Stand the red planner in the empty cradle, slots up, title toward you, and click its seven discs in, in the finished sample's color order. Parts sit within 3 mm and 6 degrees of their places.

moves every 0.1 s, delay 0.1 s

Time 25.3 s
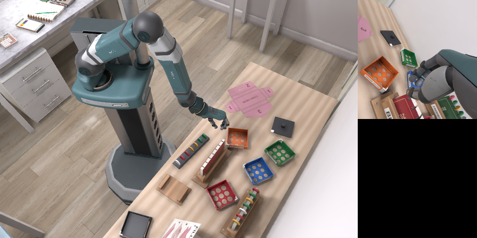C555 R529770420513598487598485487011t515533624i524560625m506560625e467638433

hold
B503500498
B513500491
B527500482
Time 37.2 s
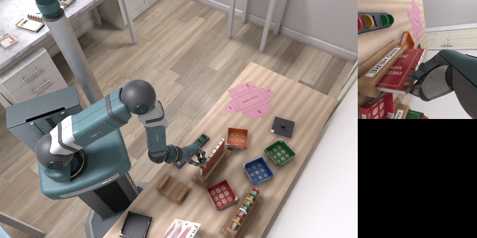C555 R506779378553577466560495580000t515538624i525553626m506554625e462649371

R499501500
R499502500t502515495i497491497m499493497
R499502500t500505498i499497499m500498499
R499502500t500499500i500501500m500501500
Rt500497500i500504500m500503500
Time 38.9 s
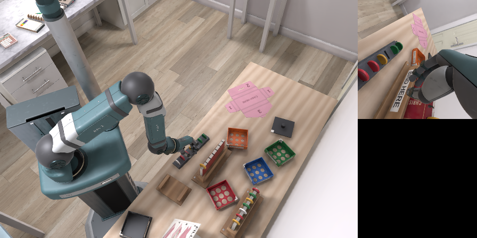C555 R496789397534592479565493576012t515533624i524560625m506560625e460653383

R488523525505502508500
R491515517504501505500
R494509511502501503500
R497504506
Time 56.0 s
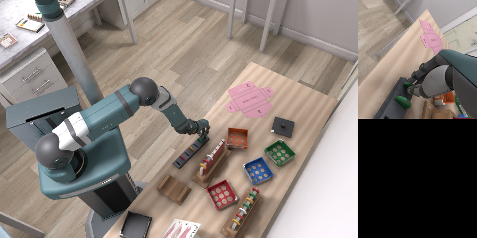C555 R512808432516598489569497573002t515538625i524555626m506554626e460675397

Rt503522491i498491496m499490495
Rt503520492
R499497500i497490496
R499493500
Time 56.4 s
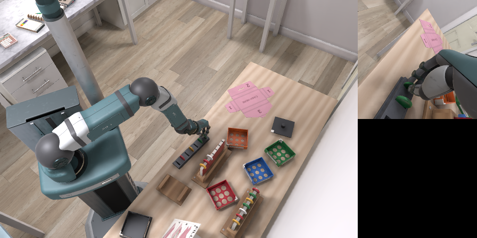C555 R512809432516598489569497573000t515540624i524555625m507555625e460675397

R500485499
R500475496499500499500
R502467488498499497500
R502464478497498495500
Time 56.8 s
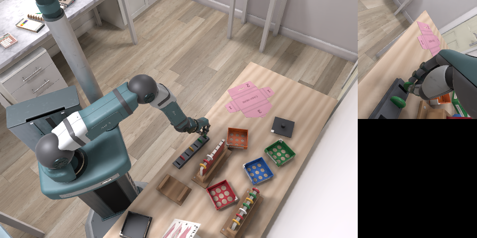C555 R512801431517598489568497573000t515540624i523555625m507555625e459666395

R503464470496497493500
R503466464494496492500
R504468461493496491500
R504470459493497491500
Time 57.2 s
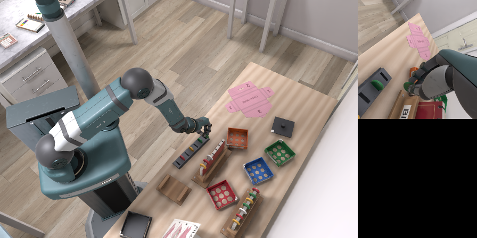C555 R514786418528595483564494576000t515540624i523555625m507555625e458653387

R504471458492497491500
R504473457491497491500
R504480460492498491500
R504491466493498492500
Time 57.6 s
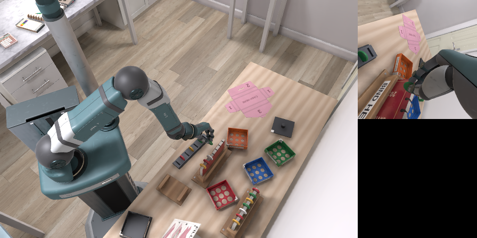C555 R516776403540589477560494580000t515540624i523555625m507555625e456645380

R504501476494499495500
R502508487
R501508495
R500505499
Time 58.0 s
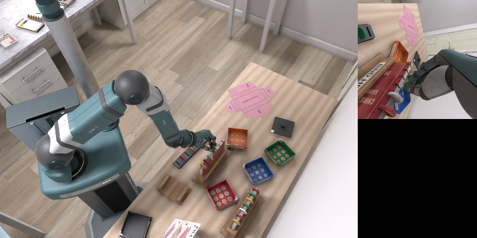C555 R518775393547583471558495581000t515540624i523555625m507555625e458645376

hold
hold
hold
R499502501499498499500
R499504502498497498500
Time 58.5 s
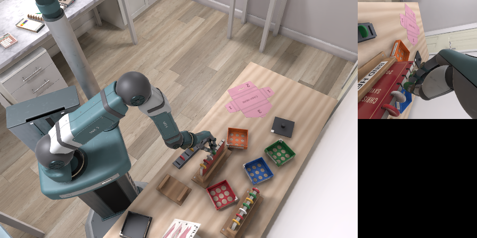C555 R518776393548583471558495581000t515540624i523555625m507555625e459646376

R499506502498498499500
R500507501
R500509500
R500510500
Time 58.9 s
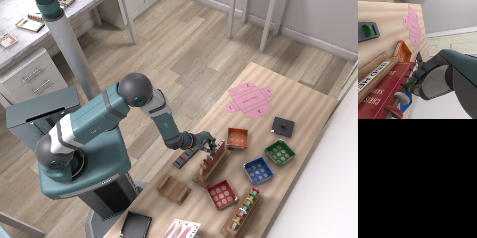C555 R518779394549582470556496583000t515540624i523555625m507555625e460649377

R501509499
R501507499
R501507499
R501508499
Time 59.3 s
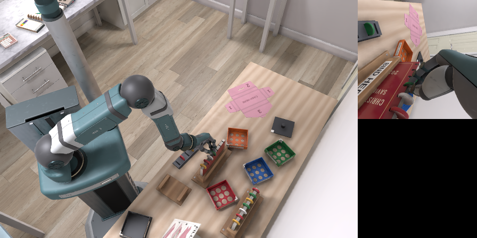C555 R519781393550581470556496583000t514540624i523555625m506554625e461651377

hold
hold
R499504501
R498500501
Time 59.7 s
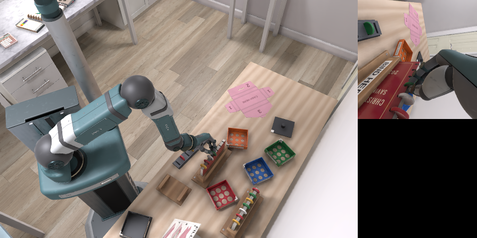C555 R519781393550581470556495582000t514540624i523555625m506554625e461651377

R498497501
R499495501
hold
hold
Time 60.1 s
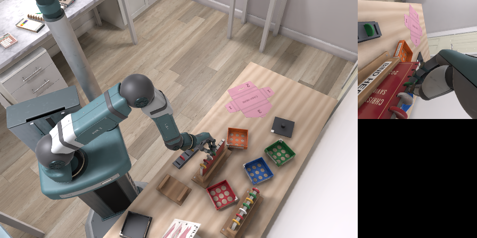C555 R518779394549582470556496583000t515540624i523555625m507554625e460649377

hold
R500500500
R499501500t501515494i499492497m499493496
R499501500t500505498i500497499m500497499
R499501500t500499500i500501500m500501500
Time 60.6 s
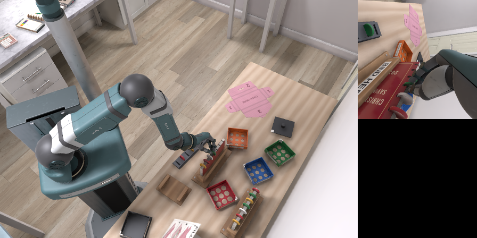C555 R518780394549582470556496583001t515539624i523555625m506555625e461650377

Rt500497500i500503500m500503500
R500499500t500497500i500504500m500504500
R500494500i499503500
R498490501t500498500i500501500m500503500
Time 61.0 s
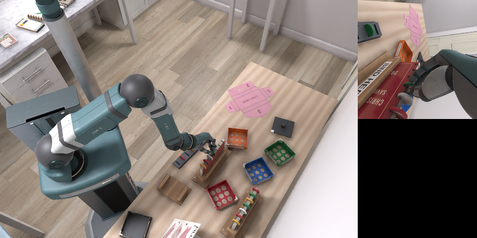C555 R518780394549582470556496583007t515536624i523559625m507558625e460649377

R492490507503501503500
R485495514506503506500i501500500
R478511521508504508500t500499500
R473527526509505510500i500501500
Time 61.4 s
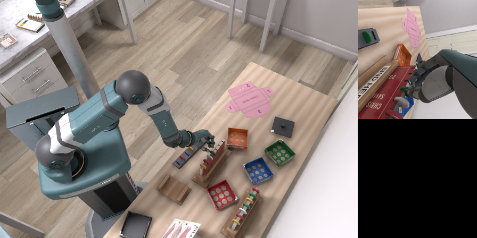C555 R514777397544586474559495581010t515535624i524559625m507560625e458646379

R471537528510505511500
R472538528509505511500
R474534525508505510500
R477529521507504509500
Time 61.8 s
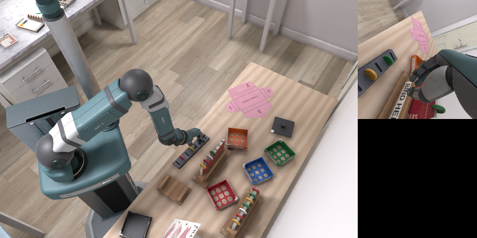C555 R502792408528594482565495576011t515534624i523560625m507560625e459657388

R483521516505503506500
R490513511503502504500
R495506505
hold
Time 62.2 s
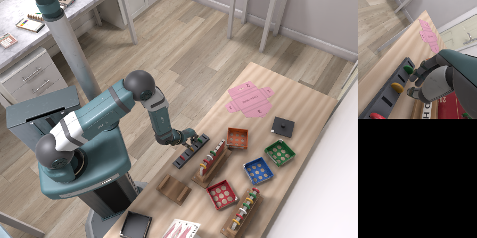C555 R495800414519597487569496572011t515534624i523560625m507560625e459662392

R499500501
hold
hold
hold
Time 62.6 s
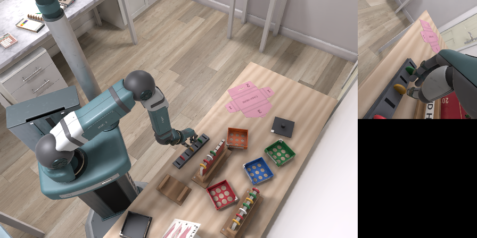C555 R495800414519597487569496573011t515534624i523560625m507560625e459662392

R500503500
R499507500
R499513500
R500516500
R500515500
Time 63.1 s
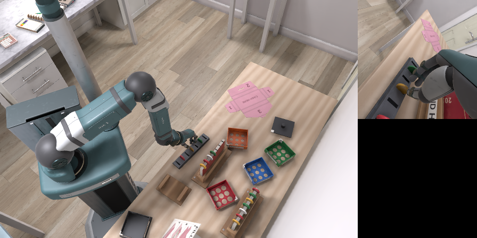C555 R495804414519597487569496573011t515534624i523560625m507560625e460666393

R500511500t501504500i500495500m500495500
R499507500
R499504500t500504500i500495500m500495500
Rt500504500i500495500m500494500
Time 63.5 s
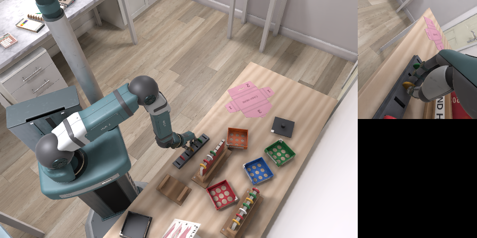C555 R495808414519597487569496573004t515537624i524556625m507556626e461670394

Rt500501500i500499500m500499500
R500501500t501508497i499497498m499497498
Rt502516494i498494497m499494496
R500500500t503521491i498491496m499491495
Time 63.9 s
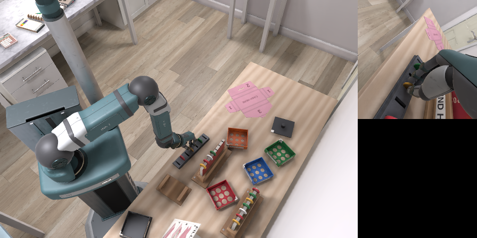C555 R495809414519597487569496573002t515538624i523555625m506555625e461670394

R499495500t502519492
R500488500i498490496m499491495
R502477498499500500500
R507468495498499499500
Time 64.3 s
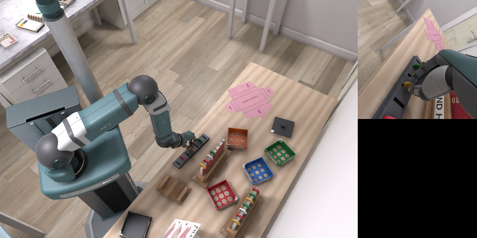C555 R495806414519597487569496573000t515539624i523555625m506554625e460665393

R515461491497498496500
R523459486496497493500
R529460482494497492500
R532462480493496491500
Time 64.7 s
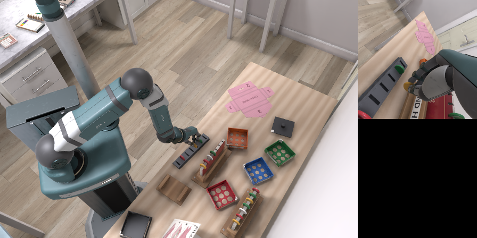C555 R502789410526595483566495575000t515539624i523555625m505554625e458652386

R534464479493496491500
R534467478492496491500
R531477480492496491500
R526489482493497493500
